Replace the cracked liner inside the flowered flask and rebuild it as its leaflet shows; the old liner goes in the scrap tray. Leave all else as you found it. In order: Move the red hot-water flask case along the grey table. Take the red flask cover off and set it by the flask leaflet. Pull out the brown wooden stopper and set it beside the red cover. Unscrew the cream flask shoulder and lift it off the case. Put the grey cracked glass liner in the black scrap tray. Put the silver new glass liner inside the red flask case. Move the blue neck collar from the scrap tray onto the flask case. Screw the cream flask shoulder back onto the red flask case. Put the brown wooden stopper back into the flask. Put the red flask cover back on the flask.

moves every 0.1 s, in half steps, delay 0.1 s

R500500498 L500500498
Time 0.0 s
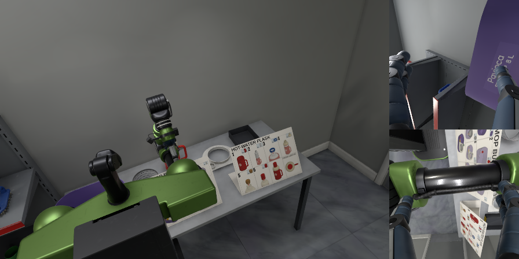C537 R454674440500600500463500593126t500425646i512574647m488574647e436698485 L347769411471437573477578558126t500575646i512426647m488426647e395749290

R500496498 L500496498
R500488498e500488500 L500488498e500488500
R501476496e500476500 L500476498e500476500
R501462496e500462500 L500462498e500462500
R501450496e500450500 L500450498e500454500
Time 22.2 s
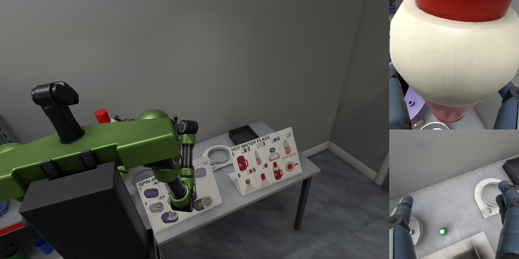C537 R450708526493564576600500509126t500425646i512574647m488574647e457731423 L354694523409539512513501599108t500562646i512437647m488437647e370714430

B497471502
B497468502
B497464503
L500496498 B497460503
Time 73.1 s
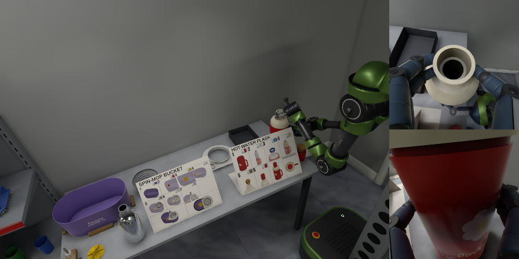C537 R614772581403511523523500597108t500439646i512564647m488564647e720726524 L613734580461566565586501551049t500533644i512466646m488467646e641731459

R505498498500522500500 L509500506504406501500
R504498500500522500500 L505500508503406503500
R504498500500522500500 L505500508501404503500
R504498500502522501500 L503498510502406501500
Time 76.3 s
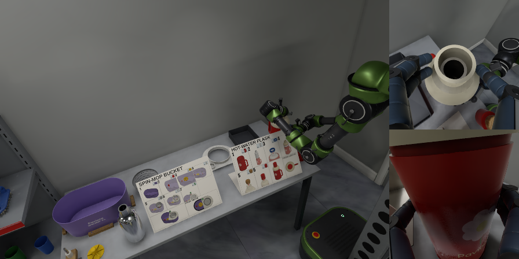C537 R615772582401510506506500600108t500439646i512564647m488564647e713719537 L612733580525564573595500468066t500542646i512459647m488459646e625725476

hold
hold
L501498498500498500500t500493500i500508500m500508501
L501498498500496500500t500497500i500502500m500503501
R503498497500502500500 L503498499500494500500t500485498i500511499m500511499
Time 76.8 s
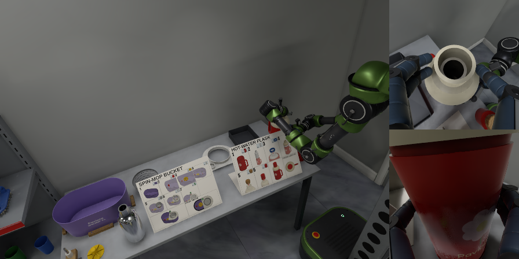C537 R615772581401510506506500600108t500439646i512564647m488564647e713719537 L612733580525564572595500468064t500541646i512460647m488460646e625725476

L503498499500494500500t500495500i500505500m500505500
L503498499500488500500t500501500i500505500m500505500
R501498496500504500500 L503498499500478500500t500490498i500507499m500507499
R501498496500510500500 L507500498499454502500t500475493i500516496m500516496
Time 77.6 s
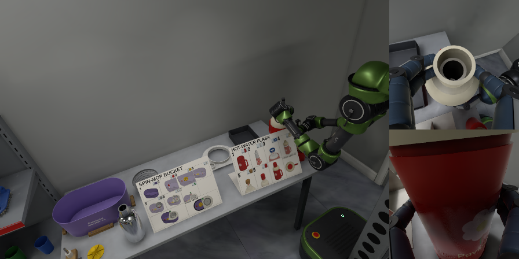C537 R614772581401510513513500599108t500439646i512564647m488564647e716722531 L612733580496565576600501505050t500534644i512467646m488467646e633729466

R503498497500522500500 L510498502502404501500
R503498499502522501500 L509498504502406501500
R503498499502522501500 L509500506502406501500
R504498500502522501500 L508500507504406501500
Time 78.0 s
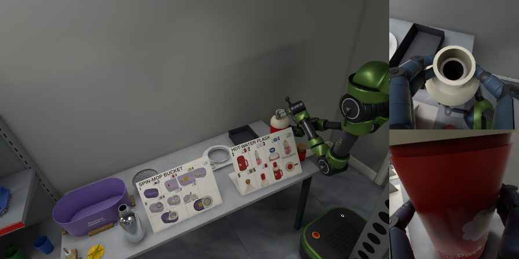C537 R614772580404511526526500597108t500439646i512564647m488564647e720726523 L613733580452566558578501562050t500534644i512467646m488467646e642731460

R504498500500522500500 L507498509504406501500
R503498499500522500500 L505498508502404501500
R503498499500522500500 L503498508502408501500
R503498499502520501500 L503498508501422503500
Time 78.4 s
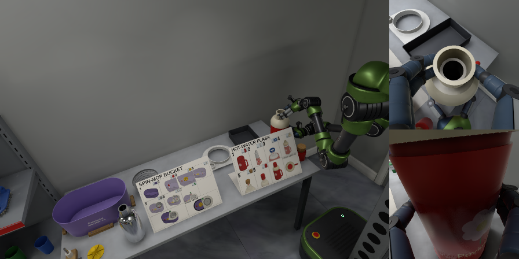C537 R614772580407511535535500594108t500439646i512564647m488564647e723728519 L613733581431565530541501591050t500534644i512467646m488467646e644729468

L503496503503442503500
R504496500502510501500 L500496500502466501500
L499496497502484501500
L499498497
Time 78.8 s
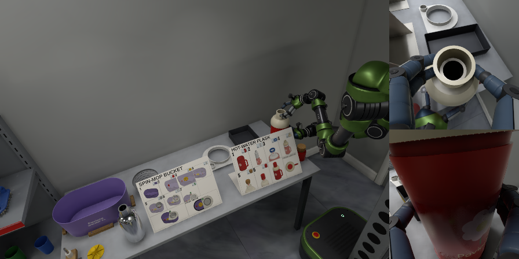C537 R614772581410510543543500590108t500439646i512564647m488564647e725729515 L614733582424565503504501600050t500534644i512467646m488467646e648725481

R502498501500502500500
hold
hold
R502498501500500500500 L499498497500502500500t500482496i500514497m500515497
L497498497500506500500t500499500i500501500m500501500
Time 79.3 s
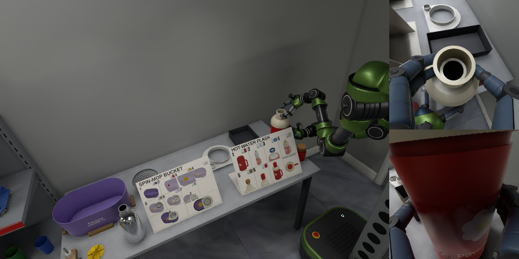C537 R614772580411510544544499590108t500439646i512564647m488564647e725729514 L614733582424564501502500600050t500534644i512467646m488467646e648724482

Lt500501500i500499500m500499500
R502498501500500500500 L497498497500508500500t500502500i500497500m500497500
R502498501500496500500 L500500496500518500500t500502500i500496500m500496500
R502496501500494500500 L500500494500532500500t500505500i500494500m500494500
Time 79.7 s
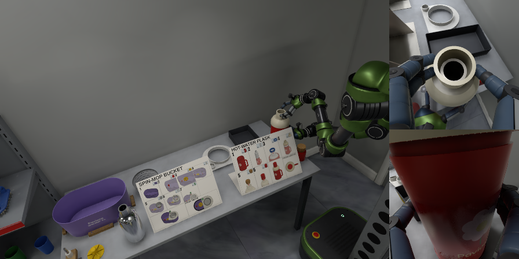C537 R615773581410511543543500590108t500439646i512564647m488564647e725729515 L613733582424565504505501600055t500537644i512465646m488465646e647725480

R502496501500488500500 L497500490500560500500t500506501
R502496501500482500500 L496500488500586500500t500506501
R501496503500478500500 L494498487501602498500t500502501
R499496502500476500500 L494496487503608499500
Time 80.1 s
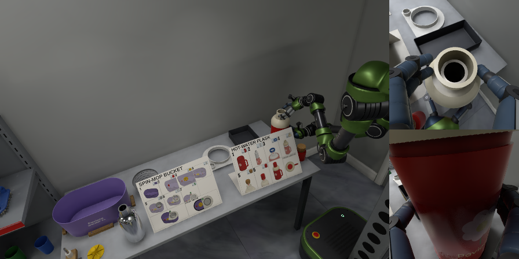C537 R615772581408511537537500593108t500439646i512564647m488564647e723728519 L613734581430565530540502591066t500543645i512460646m488460646e644730466

R501498503502476501500 L494494489503610499500
R501498503500476500500 L493496491503614499500t500499500
R501498503500476500500 L491494494503618499500
R501498503500474500500 L490494498503626497500
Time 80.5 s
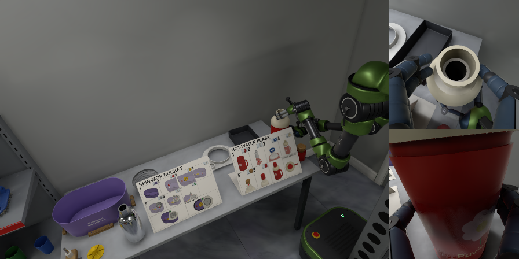C537 R615772581404510525525500597108t500439646i512564647m488564647e720726524 L612734580456566561582502557066t500543645i512459646m488459646e641731459

R501498503500472500500 L490492498503628497500
R501498503500476500500 L488492498503612497500
R502498501500482500500 L491492496503586497500
L495494496501552498500
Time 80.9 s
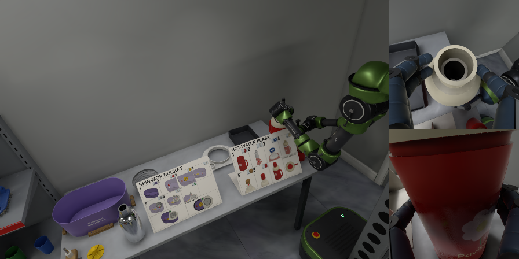C537 R615772581401510510511500599108t500439646i512564647m488564647e715721534 L612733581507565576599501490066t500542645i512459646m488459646e630728469

hold
hold
hold
L500498500500502500500
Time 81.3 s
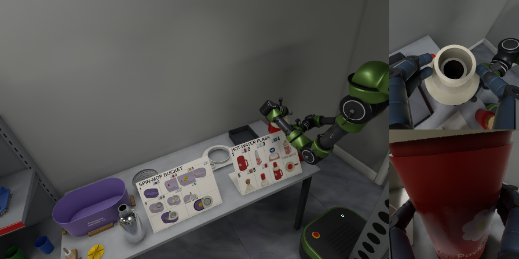C537 R615772581401510506506500600108t500439646i512564647m488564647e713719536 L612733580525564573595500468066t500542645i512459646m488459646e625725476

hold
hold
hold
L501498496500496500500t500492500i500508500m500508500
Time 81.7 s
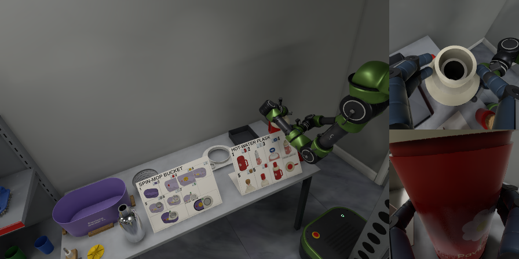C537 R615772581401510506506500600108t500439646i512564647m488564647e713719536 L612733580525564572594500467066t500542645i512459646m488459646e624724476

L503498497500494500500t500497500i500503500m500503500
L503500497500494500500t500485498i500511499m500511499
L503500499500494500500t500499500i500505500m500505500
L503498499500488500500t500501500i500505500m500505500
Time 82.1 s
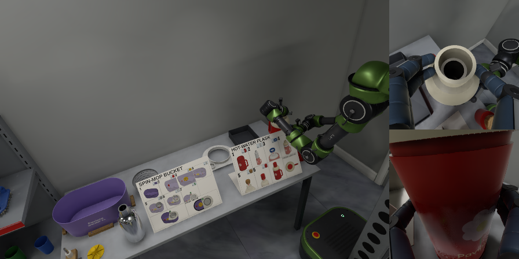C537 R615772581401510506506500600108t500439646i512564647m488564647e713719536 L612733580523564573595500470053t500536645i512465646m488466646e625725475

R501498498500502500500 L503498499500478500500t500490499i500506500m500506500
R501496498500504500500 L507500498499454502500t500474494i500515497m500515497
R501496496500508500500 L510500497499430502500t500463486i500525493m500524493
R503496497500510500500 L511500498500414500500t500464486i500526492m500526492
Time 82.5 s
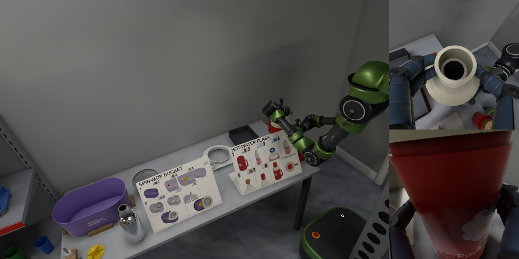C537 R615772581401510507507500600108t500439646i512564647m488564647e714720535 L612733581510565575599500486050t500535645i512467646m488467646e630728469

R503498497500510500500 L511500498500408500500t500464486i500528491m500528491
R503498497502510501500 L511500500502406501500t500465487i500529491
R503498499502512501500 L508500501502404501500
R504498500500512500500 L509500504502404501500
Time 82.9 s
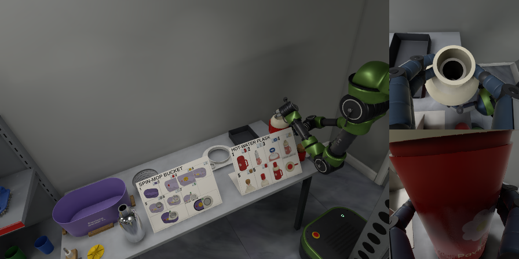C537 R614772581401510512512500599108t500439646i512564647m488564647e715722532 L613733580476566571595501532049t500533644i512466646m488467646e638731461

R504498500500512500500 L509500506502404501500
R504498500500512500500 L508500507504404501500
R504498501502512501500 L505498508504404501500
R504498501502512501500 L505496509504404501500
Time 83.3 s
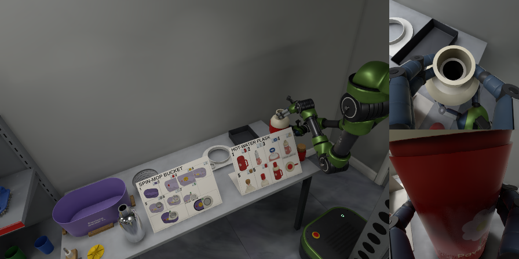C537 R614772581402511518518500598108t500439646i512564647m488564647e718724528 L613733581438565544558501581049t500533644i512466646m488467646e643730465

R504498501502512501500 L505492509502408501500
R504498500500510500500 L503488508502422501500
R504498500500508500500 L502484505503442503500
L502486501501466503500
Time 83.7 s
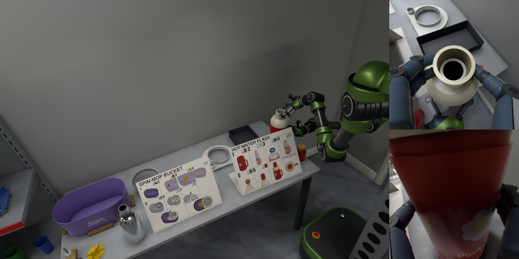C537 R615772581403511523524500597108t500439646i512564647m488564647e720726524 L613732582425565509512501599049t500533644i512466646m488467646e647725480

hold
hold
hold
hold
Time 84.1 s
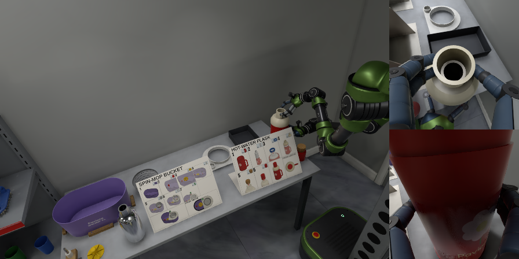C537 R615772581404510525525500597108t500439646i512564647m488564647e720726524 L613731582423564501502501600049t500533644i512466646m488467646e648724482

hold
hold
L499500497
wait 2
Rt500520502i500484502m500483502 L499476497
Rt500501500i500500501m500500501 L501450498
R501498498500498500500t500498500i500501500m500501500 L501424498
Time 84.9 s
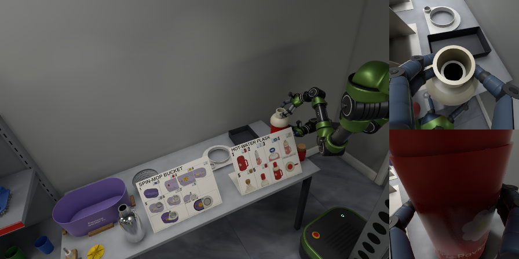C537 R615772581404510525525500597110t500438645i512565647m488565646e720726524 L613728582423564501502501600049t500533644i512466646m488467646e648724483

Rt500497500i500502500m500502500 L500412496
Rt500497500i500503500m500503500 L485408488500504500500
R503498499t500491500i500507500m500507500 L465414475500508500500
R510496495500502500500t500489500i500507500m500507500 L432434454500514500500
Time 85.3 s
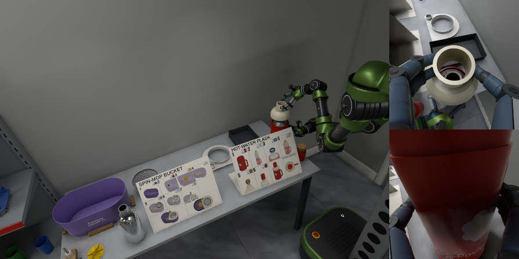C537 R615772581403510524524500597120t500433645i512570647m488570646e720726524 L611713580424564503504501600049t500533644i512466646m488467646e648722487

R521494491t500492500 L405460435500520500500
R543494484 L388478420500524500500
R566490479500502500500 L382484413500526500500
R589478475498506495500 L384486407502526501500
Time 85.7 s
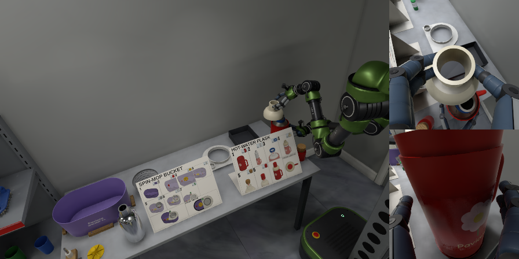C537 R619772580404511525525500597126t500425645i512574646m488574646e723727521 L596708571425565511515501599049t500533644i512466646m488467646e642725481

R601464473493510491500 L389486405501528503500
R582446476488516482500 L396486399499528502500
R555436481483522476500 L400486394499528502500
R524428488480526473500 L404486389500528500500
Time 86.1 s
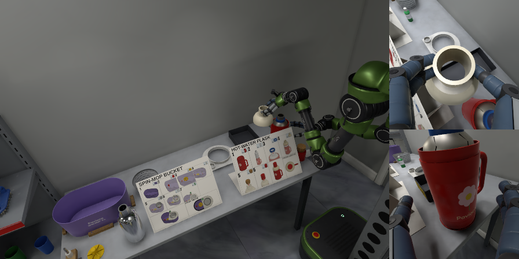C537 R634766576407519530531502595126t500425645i512574647m488574646e735731507 L578706555427564523531501595049t500533644i512466646m488467646e636729468

R507428494479528472500 L407486386500528500500
R497426497479528472500 L412486384500528500500
R493430497479528472500 L417486382500528500500
R486430497479526472500 L423486378500528500500t500466488
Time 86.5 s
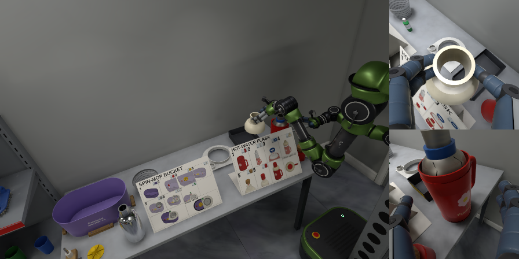C537 R636754575417538541546507588126t500425645i512574647m488574646e740732498 L562704536432565535547500589049t500533644i512466646m488467646e632730458

R481434495479526472500 L427484373500528500500
R474434496479528472500 L432484371499528502500
R469438497479528470500 L439486371499528502500
R465438497477528470500 L450488390498524499500
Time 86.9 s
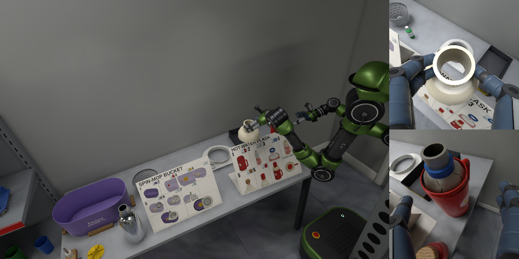C537 R632744575432557547561508579126t500425645i512574647m488574646e739732500 L549702515439564547561500579049t500533644i512466646m488467646e627730453

R461440495477528472500 L464490415498518499500
R458442497477528472500 L481494450498512499500
R457444496479528472500 L492496476
R458444498479528470500
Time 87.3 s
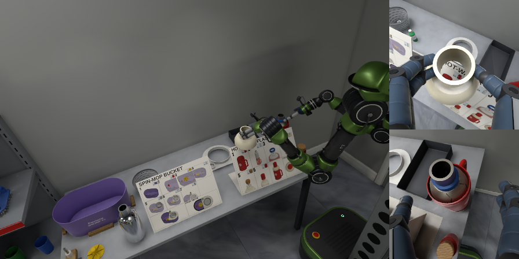C537 R625734575453575547575505566126t500425645i512574647m488574646e725730511 L543701502445564553569501572049t500533644i512466646m488467646e619729449

R460444497479526472500
R467452498482522476500
R474462496486518482500
R486478497
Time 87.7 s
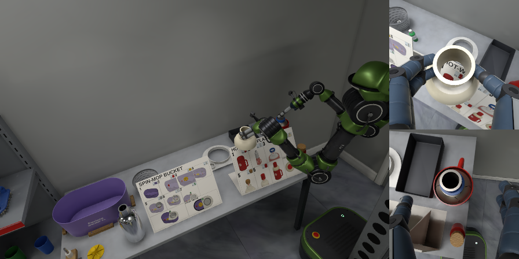C537 R619727574470584544583501555126t500425645i512574647m488574646e713726517 L543701502445565553569501572049t500533644i512466646m488467646e619729449

hold
hold
hold
hold
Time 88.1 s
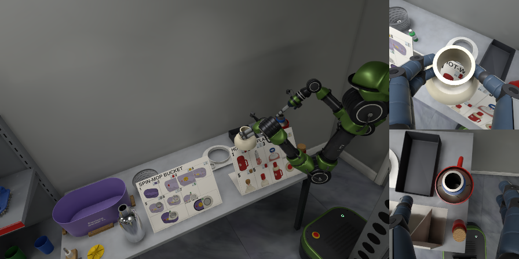C537 R618725574474586543585499552126t500425645i512574647m488574646e708723519 L543701502445565553569501572049t500533644i512466646m488467646e619729449

R502498501
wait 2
R504498501 L506496500
hold
R504498501
